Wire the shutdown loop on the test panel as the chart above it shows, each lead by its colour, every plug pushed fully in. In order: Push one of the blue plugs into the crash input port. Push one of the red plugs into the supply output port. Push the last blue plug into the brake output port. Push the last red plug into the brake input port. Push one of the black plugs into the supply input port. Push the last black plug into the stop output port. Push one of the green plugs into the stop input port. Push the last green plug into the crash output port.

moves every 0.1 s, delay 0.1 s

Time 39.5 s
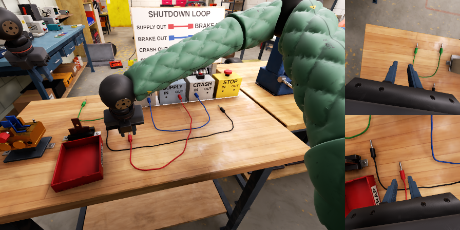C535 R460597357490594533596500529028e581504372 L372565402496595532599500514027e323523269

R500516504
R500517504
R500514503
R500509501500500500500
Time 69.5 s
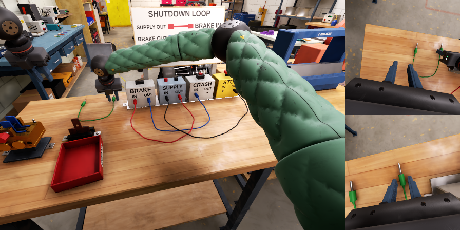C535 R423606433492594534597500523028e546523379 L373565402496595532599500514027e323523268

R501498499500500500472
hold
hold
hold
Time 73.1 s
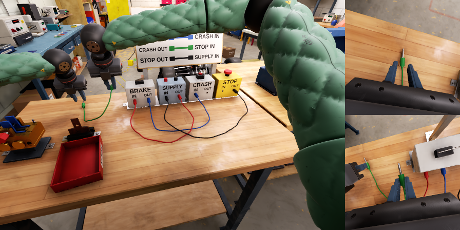C535 R435576405492594533597500522013e564502373 L390597416490594533596500528027e332533288

L503510499500490500500
L501513501500494500500
L500514501
L500512501500499500500
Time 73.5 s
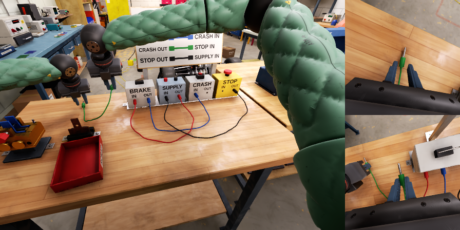C535 R435576406492594533597500522013e564502373 L391602416486594532592500540027e334535290

L500508501
L501504501
hold
hold
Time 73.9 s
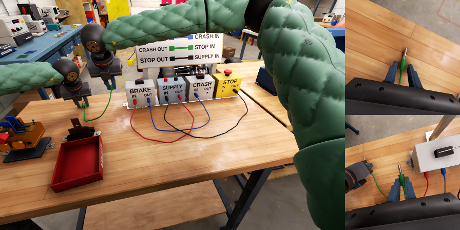C535 R435576405492594533597500522013e564502372 L390606417486594532592500540027e334537291

L501498499500500500473
hold
hold
hold
hold
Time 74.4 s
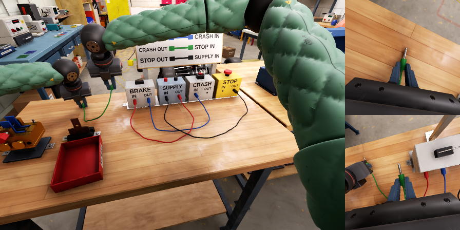C535 R435576405492594533597500522013e564502373 L390606417486594532592500540014e334537291

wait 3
L501499500
hold
hold
L502496499
R503499499 L503492497
R507497497 L506485495500501500500
R514495495 L511478491500502500500e503492502
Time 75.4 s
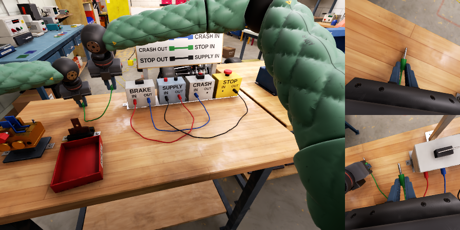C535 R436576405492594533597500522013e564502372 L391605417486594532592500540013e334537291

R525493492e517499498 L518470487500502501500
R537491489 L525464483500502501500
R546488487 L530463481500502500500
R552488485 L533463480499502500500
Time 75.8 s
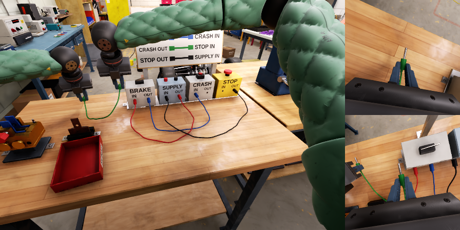C535 R448573402492594534597500522013e574499371 L399592411487594533593500537013e334530289

R552489487 L536465481499502500500
R553491491e545504489 L538469482
R554495497e546506487 L542475483500502500500
R555497502e548510486 L547480485
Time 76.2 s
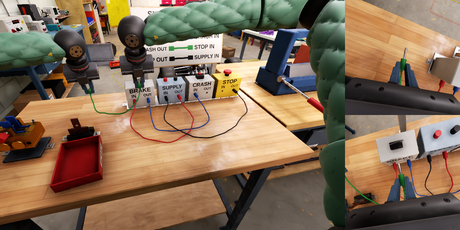C535 R472569398492594534597500522013e601499364 L416577402488594532594500534013e337521291

R555501507e546516487 L550484486500502500500
R554502510e544518486 L551487488
R555503511e544519484 L551489488500502499500e525490524
R554502511e542520483 L551489488500502499500
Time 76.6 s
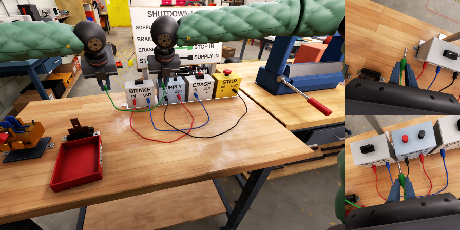C535 R493570401492594533597501522013e618504358 L435572398488594533595501532013e343517297

R553503511e539520482 L551490490500502500500
R553503511e538521480 L550495493500502500500
R553503512e537522479 L550500498500502500500
R554503511e534522478 L551504503500502500500
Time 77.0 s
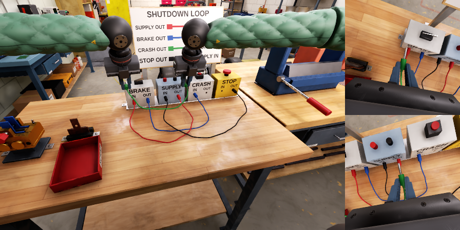C535 R516572407492594533597501522013e637512348 L457570395489594533596500530013e355511307

R552503511e532522478 L550506506500502499500
R552505511e530522477 L550508507500502499500
R549510511 L549509508
R546515511 L550509508501502500500
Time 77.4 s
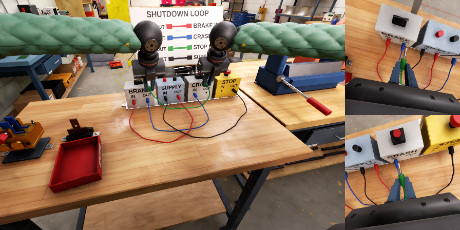C535 R539575412492594533597501522013e653522336 L479573398490594533596500527013e370511319

R544523512 L551509508
R541528512 L550509508500502500500
R537529512e513517487 L550509508500502500500
R532527512 L548508508500502499500
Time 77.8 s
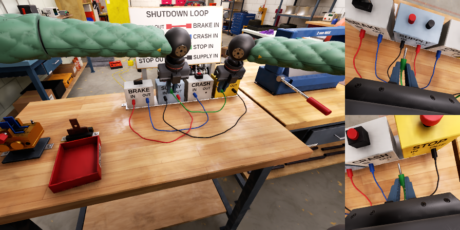C535 R557586418492594533597501522013e663533326 L501578402491594533597501525013e389513329

R523520513 L543507506501502499500
R514514512 L536506505
R506506508 L525503503501501500500
R501501503 L515501502500501500500
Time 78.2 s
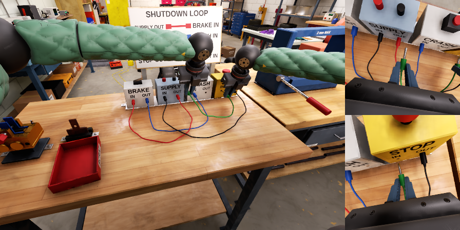C535 R566596423492594533597500522013e666537323 L519582405492594534597501522013e407517337

L507500500
hold
R499498499
R499498499
hold
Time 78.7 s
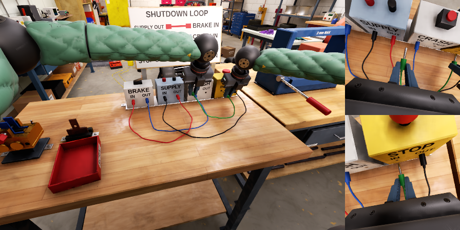C535 R566596424492594533597500522013e666537323 L521582406492594533598501522013e409517337

hold
hold
L499498498
R497497498 L498498498
L497498498
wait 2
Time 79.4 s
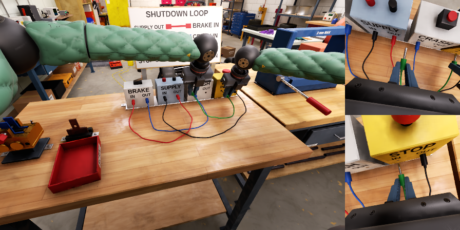C535 R566595424492594533597500522013e666537323 L520582406492594533598501522013e409517337

hold
R499498500
R498498502
R497498505
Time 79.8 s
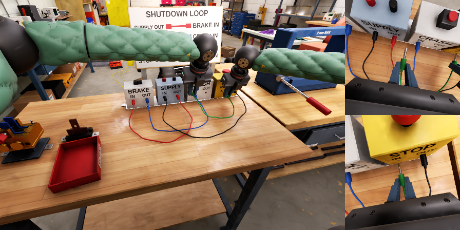C535 R566595424492594533597500522013e666537323 L520582406492594533598501522013e409517337

R497499507
R497499509
R496498511
R496498513502500500500
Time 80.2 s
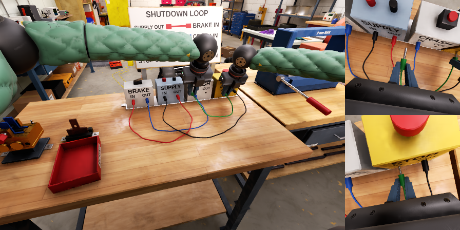C535 R565596428492594533598500522013e664536326 L520582406492594533598501522013e409517337

R495497513503500500500
R496497513e491495511
R496497513503499501500e491494510
R496497510
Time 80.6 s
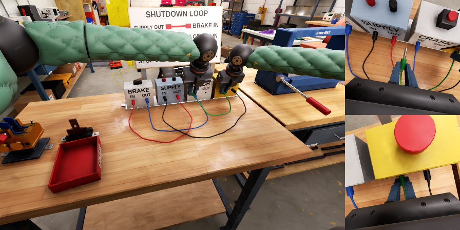C535 R563596433492594534598500522013e661535330 L520582406492594533598501522013e408517337

R496497512
hold
hold
R499497505503500500500
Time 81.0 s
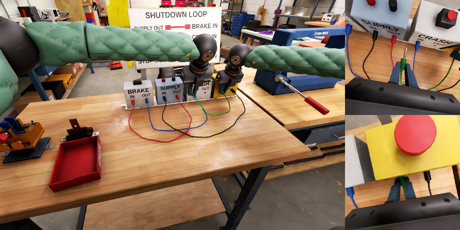C535 R563596435492594533597500522013e659533332 L520582407492594533598501522013e408518339

R500498500501500500515
R499498499
hold
hold
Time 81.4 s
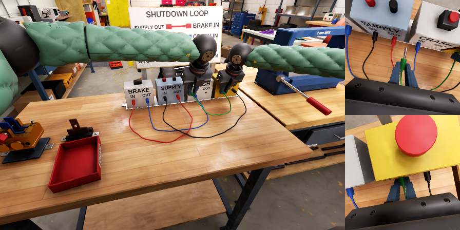C535 R564596433493594532598500522025e660533330 L520583406492594533598501522013e409517337

R500497497
R501494495
R501491494 L501497498
R504486492 L505498500
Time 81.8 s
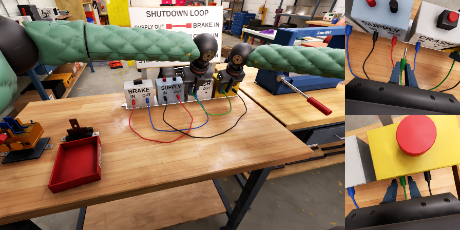C535 R564595433492594533597500522028e661534329 L521582406492594533598501522013e409517337

R508481489500500500504 L511499503
R516475486 L522499507
R522470483500500500505 L532499510
R529469480 L538504512
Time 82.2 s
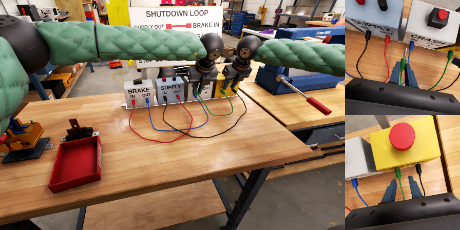C535 R569586428492594534597500522037e665535324 L528582408492594533598501522013e415517338

R533468479500500500504 L539510513
R534468480 L532518513
R534467480500500500505 L523523512
R533468479 L512523511
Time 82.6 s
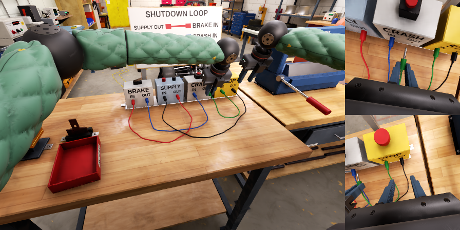C535 R585572419492594534597500522046e674542310 L543590415492594533598501522013e433524342

R532469480500500499503 L505518509
R529472482 L500510506
R524477485 L500502503
R516484490
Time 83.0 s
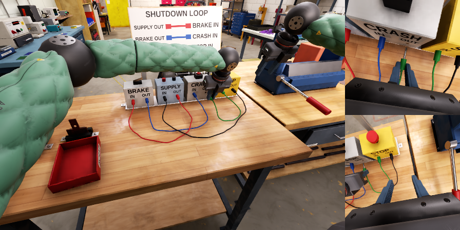C535 R596562413492594534597500522049e678546303 L545596418492594533598501522013e436527343

R511489493
hold
R501497498
hold
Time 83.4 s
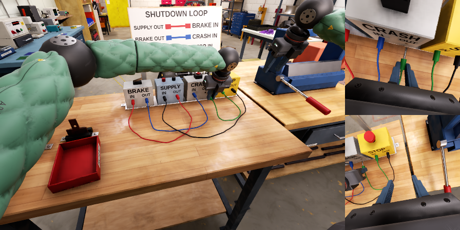C535 R600558411492594534597500522049e679548300 L545596419492594533598501522013e436528343

hold
L499498500
L498498502
L497498505
L496498507
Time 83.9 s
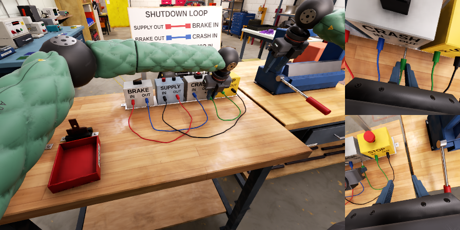C535 R601559411493594534597500522049e679548300 L545596419492594533598501522013e436528343

L496498509501500499500
L497498511
L496498513502500500500
L496498513503500501500
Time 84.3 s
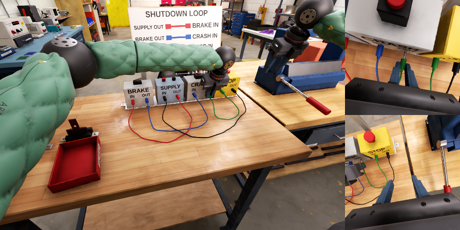C535 R601559411493594534597500522049e679548300 L543596424493594534598500522013e437529344

L496498513503500501500
R499498499 L496497514
L496497513503500500500
L496498511
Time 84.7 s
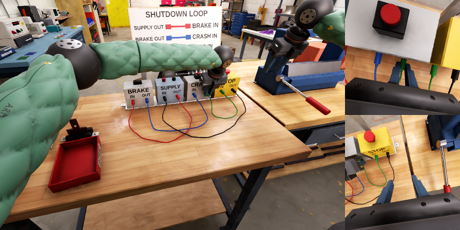C535 R601558411493594534597500522049e679548300 L542596429492594534598501522013e439530344

L496498512
hold
hold
L498498505503500500500
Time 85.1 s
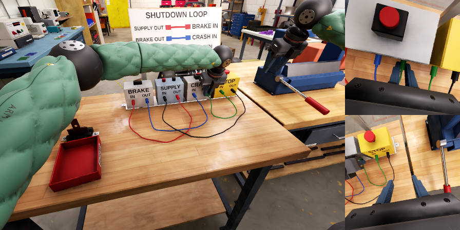C535 R601558412493594534597500522049e679548302 L542596430491594533598501522013e439530345

L499498499501500500515
L499499498
L499499498
hold
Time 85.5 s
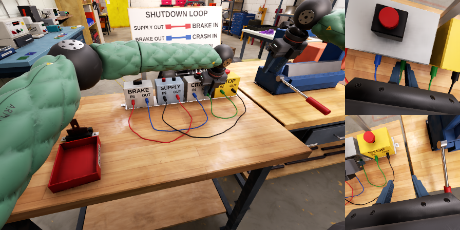C535 R600559411493594533597500522049e679548300 L542596428491594533597502522022e439530344

L500496496
L500494496500500500500
L500491495
L499485493
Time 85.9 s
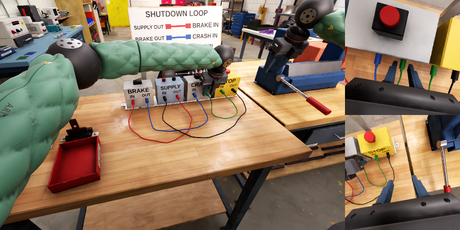C535 R600558410493594534597500522049e679548300 L543595428491594533598501522028e439529344

L499478489501500500505
L499469485
L498462481501500499511
L496457478
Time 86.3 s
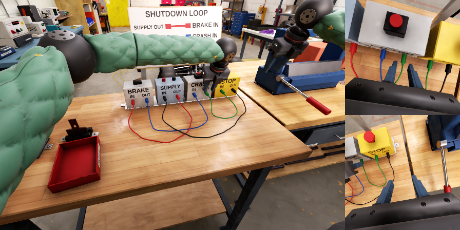C535 R600559410493594534597500522049e679548299 L542585423491594534598501522039e435521342

L495454478501500500505
L494454478
L496456478501500500504
L495460481
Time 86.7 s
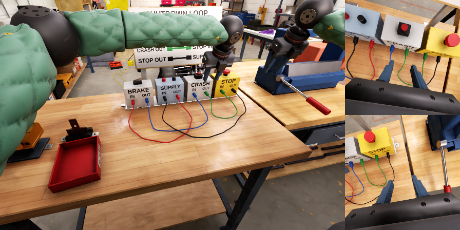C535 R600558411493594534597500522049e679548300 L541568415492593536598500522044e431512339

L496467484501500500500
L497478488
L498484493
L498492496
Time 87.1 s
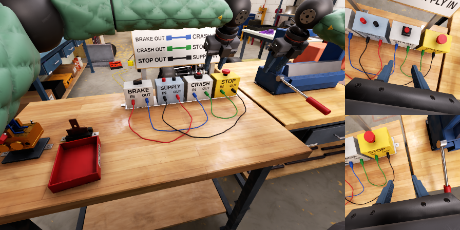C535 R601558411493594534597500522049e679548300 L540555409492593537598500522048e428504336

hold
hold
hold
hold
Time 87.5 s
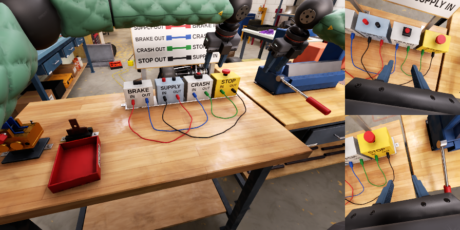C535 R601559411493594534597500522049e679548300 L539553408492593537598500522048e427503336

hold
hold
hold
hold
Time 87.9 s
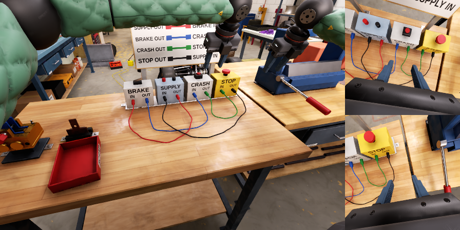C535 R601559411493594534597500522049e679548300 L539553408492593537598500522048e427503336

hold
hold
hold
hold
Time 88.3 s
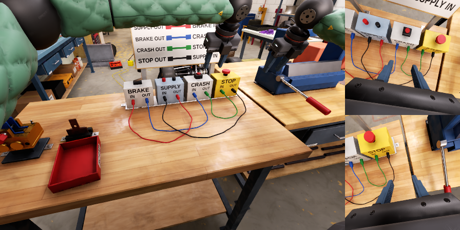C535 R601559411493594534597500522049e679548300 L539553408492593537598500522048e427503336

done
